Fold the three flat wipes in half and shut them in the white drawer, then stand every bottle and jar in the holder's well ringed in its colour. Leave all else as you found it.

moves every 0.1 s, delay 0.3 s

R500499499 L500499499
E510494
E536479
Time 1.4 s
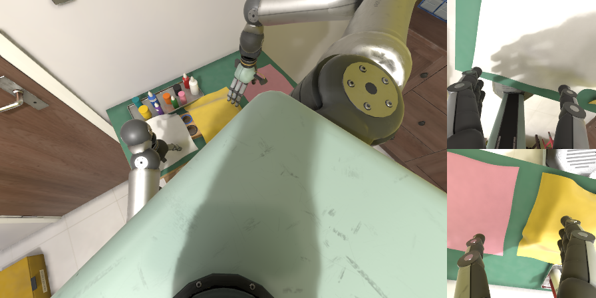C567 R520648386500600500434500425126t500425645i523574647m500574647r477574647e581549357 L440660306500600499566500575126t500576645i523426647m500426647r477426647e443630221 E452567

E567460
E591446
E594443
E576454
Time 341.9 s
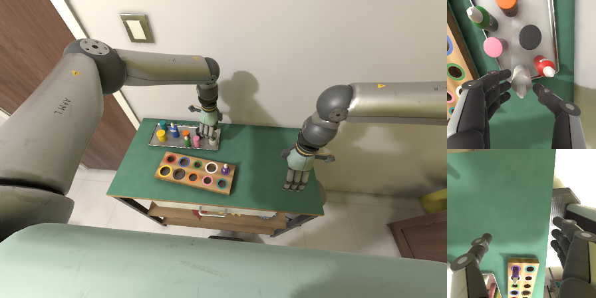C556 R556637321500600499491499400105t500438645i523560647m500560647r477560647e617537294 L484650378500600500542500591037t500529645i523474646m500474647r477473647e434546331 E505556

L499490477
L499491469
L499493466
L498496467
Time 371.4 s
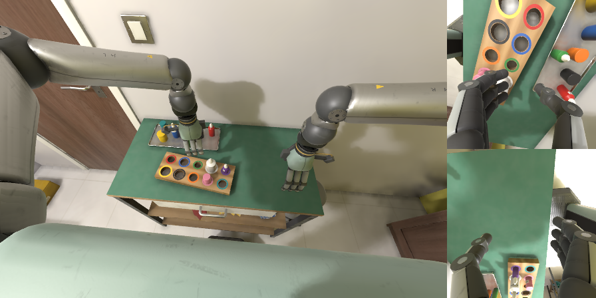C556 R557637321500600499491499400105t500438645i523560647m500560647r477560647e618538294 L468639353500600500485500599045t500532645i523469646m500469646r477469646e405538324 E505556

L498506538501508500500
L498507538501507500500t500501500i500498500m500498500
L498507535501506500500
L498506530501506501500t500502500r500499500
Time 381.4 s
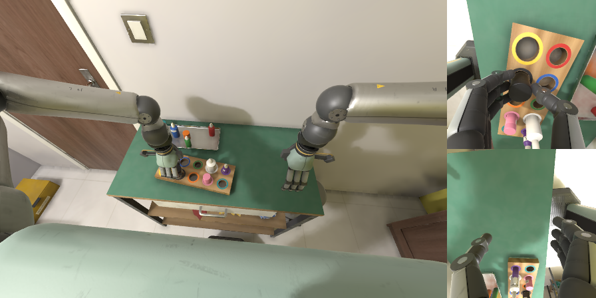C556 R557637321500600499491499400105t500438645i523560647m500560647r477560647e618537294 L448655333500600500509500600033t500525645i523480646m500474647r477479646e387545313 E505556

hold
hold
L500500499m500508498
L500501499
L500502499
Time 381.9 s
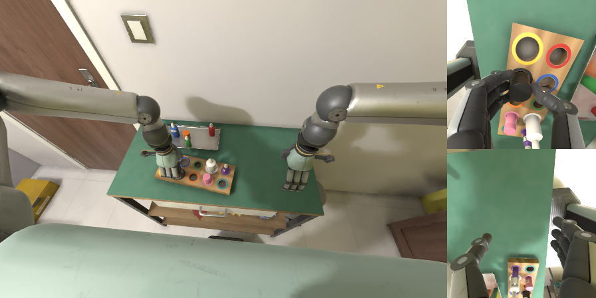C556 R557637321500600499491499400105t500438645i523560647m500560647r477560647e618537294 L448655333500600500509500600034t500525645i523479646m500473647r477479646e386545313 E505556

L500503499
L500502499
L500501499
hold
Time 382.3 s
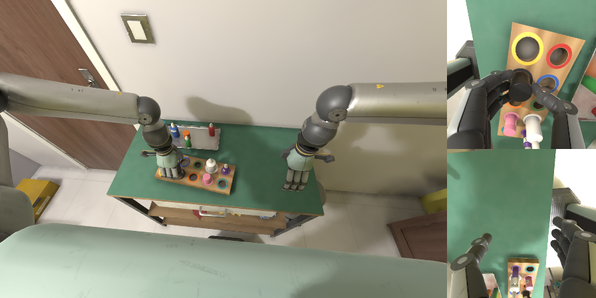C556 R557637321500600499491499400105t500438645i523560647m500560647r477560647e618537294 L448656333500600500509500600034t500525645i523479646m500474647r477479646e387546314 E505556

L500500499
hold
hold
hold
L500501499
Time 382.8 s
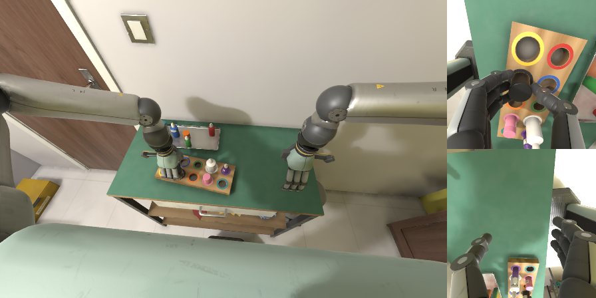C556 R557637321500600499491499400105t500438645i523560647m500560647r477560647e618537294 L448657333500600500509500600034t500525645i523479646m500474647r477479646e387546314 E505556

L500503499
L499504499
L499505499
L500506499
L500505499
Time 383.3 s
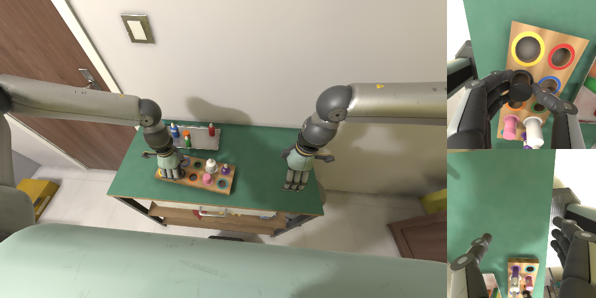C556 R557637321500600499491499400105t500438645i523560647m500560647r477560647e618537294 L448658333500600500509500600034t500525645i523479646m500474647r477479646e387547314 E505556

L500504499
L500503499
hold
L500500499
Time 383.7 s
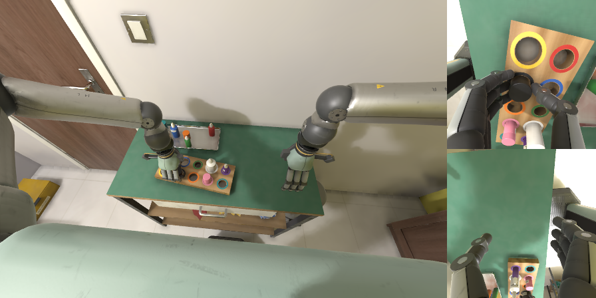C556 R557637321500600499491499400105t500438645i523560647m500560647r477560647e618537294 L447661333500600500509500600034t500525645i523479646m500474647r477479646e387548314 E505556

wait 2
Lt500498499m500504499
Lt500501500m500501500
Li500499500m500499500r500499500
Lt500501500
Lt500501500i500498500m500499500r500498500
Lt500502500i500498500m500499500r500498500
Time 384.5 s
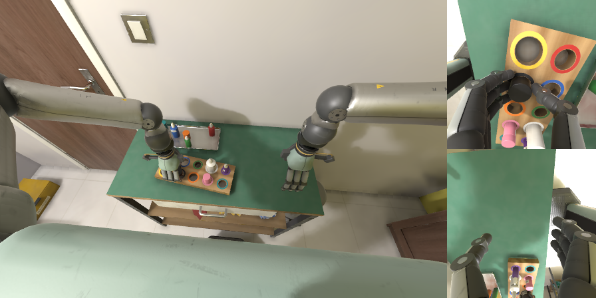C556 R557637321500600499491499400105t500438645i523560647m500560647r477560647e618537294 L448661333500600500509500600035t500526645i523479646m500473647r477478646e387549314 E505556

Lt500505500i500494500m500495500r500495500
Lt500507500i500491501m500494500r500492501
Lm500496500
Lm500499500r500495501
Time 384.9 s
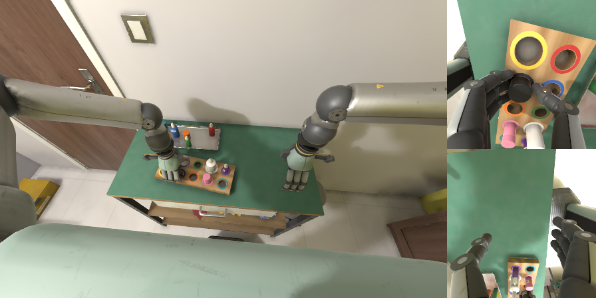C556 R557637321500600499491499400105t500438645i523560647m500560647r477560647e618537294 L448661333500600500509500600038t500527645i523477646m500471647r477477646e387549314 E505556

Lr500497500
hold
hold
hold
L500490499
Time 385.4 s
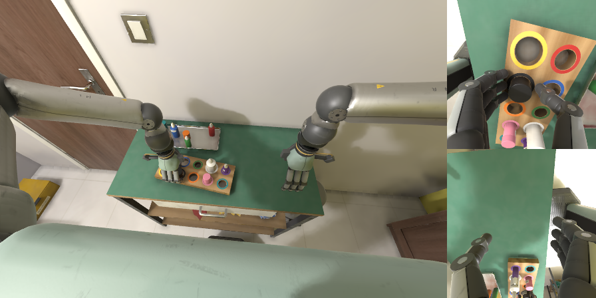C556 R557637321500600499491499400105t500438645i523560647m500560647r477560647e618537294 L448661333500600500509500600048t500533645i523469647m500467647r477469647e387549314 E505556

L500481499
L500476499
L499477499
L500479504
L499482511
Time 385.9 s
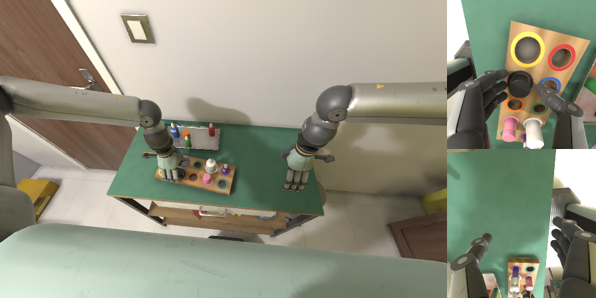C556 R557637321500600499491499400105t500438645i523560647m500560647r477560647e618537294 L448657333500600500509500600048t500533645i523469647m500467647r477468646e387547313 E505556

L496484519
L494485527t500501500i500499500
L494487532e507489504
L493488536
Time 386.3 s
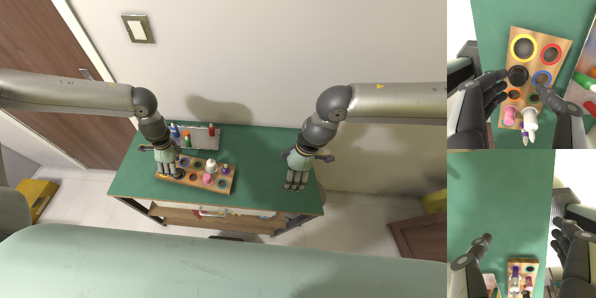C556 R557637321500600499491499400105t500438645i523560647m500560647r477560647e618537294 L447648335500600500509500600048t500533645i523469647m500467647r477468646e385542312 E505556

L493491536
L493494536
L493497536
L492499538i500499500r500499500
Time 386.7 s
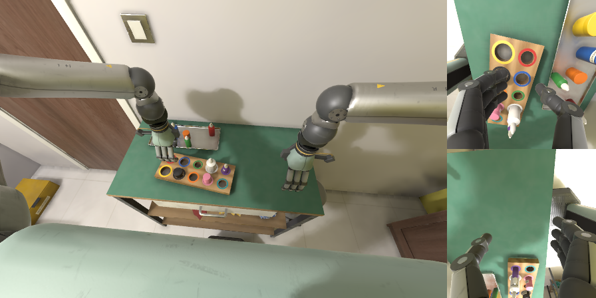C556 R557637321500600499491499400105t500438645i523560647m500560647r477560647e618537294 L445642349500600499509501600049t500534645i523468647m500467647r477468646e388538313 E505556

L491501540501500501500
L491501541
L492501540
L492501538
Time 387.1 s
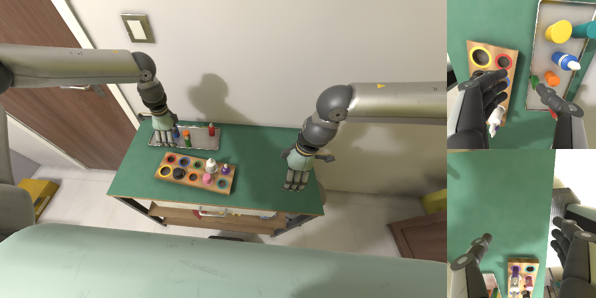C556 R557637321500600499491499400105t500438645i523560647m500560647r477560647e618537294 L442641365501600499509501600049t500534645i523468647m500467647r477468646e393538317 E505556

L493501530
L494500523
L497499511
L499499502
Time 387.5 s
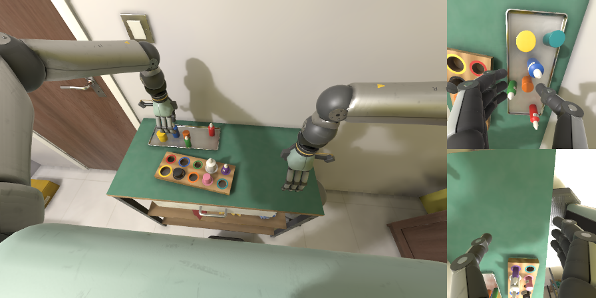C556 R557637321500600499491499400105t500438645i523560647m500560647r477560647e618537294 L438642383500600499509501600049t500534645i523467647m500467647r477467646e404540323 E505556

hold
hold
hold
L499505499
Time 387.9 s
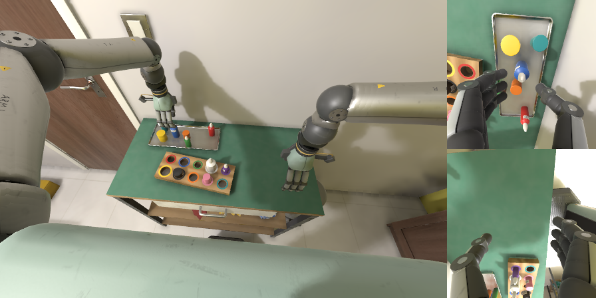C556 R557637320500600499491499400105t500438645i523560647m500560647r477560647e618537294 L437642389500600500509500600049t500534645i523467647m500467647r477467646e408541325 E505556

L498511499e504505502
L497515499
L498515500
L499515499
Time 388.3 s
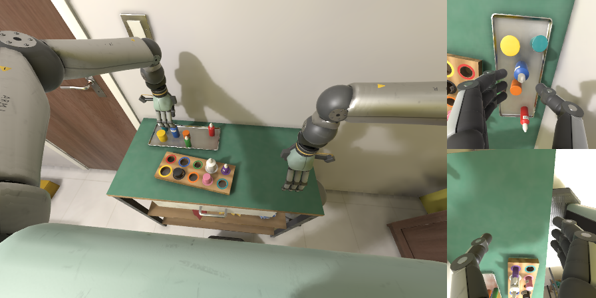C556 R557637321500600499491499400105t500438645i523560647m500560647r477560647e618537294 L436643389500600500509500600049t500534645i523467647m500467647r477467646e408542325 E505556

L500514499
L500514499
L500513498
L499510498
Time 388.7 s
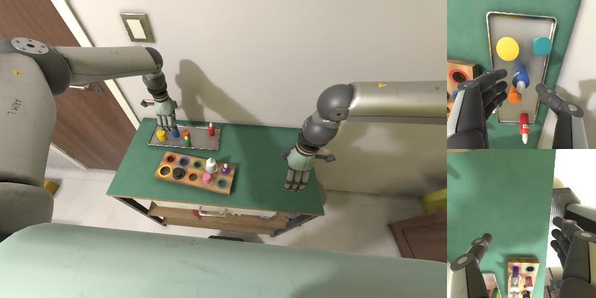C556 R557636321500600499491499400105t500438645i523560647m500560647r477560647e618537293 L435650390500600500509500600049t500534645i523467647m500467647r477467646e410546326 E505556

L500507499
L500504499
hold
hold
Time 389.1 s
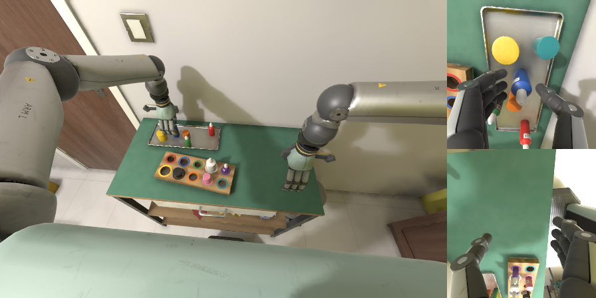C556 R557636320500600499491499400105t500438645i523560647m500560647r477560647e618537293 L435655390500600500509500600049t500534645i523467647m500467647r477467646e411549326 E505556

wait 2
Lt500498500i500502500m500502500r500502500
Lt500495500i500506500m500506500r500505500
Lt500491500i500509500m500509500r500508500
Lt500495500i500506500m500506500r500510500
Lt500495500i500506500m500506500r500505500
Lt500495500i500504500r500504500
